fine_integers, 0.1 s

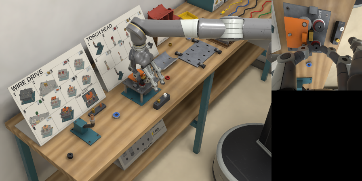R 732 -287 987, -5 9 -99, -44 89 11, 18, tips 0 -23 176, 30 95 176, 0 19 178, -30 99 175. Base. Camera 1447 955 2221, -35 -65 -68, -88 48 0
73246,-28697,98687,7100,-30303,-1594,1792,0,-2271,17617,3034,9453,17618,0,1851,17785,-3034,9917,17508,0,0,0

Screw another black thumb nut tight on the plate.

73286,-28626,98771,10068,-29345,-1543,327,0,-1671,17417,3034,9450,17616,0,1151,17485,-3034,9900,17518,-3,-3,1
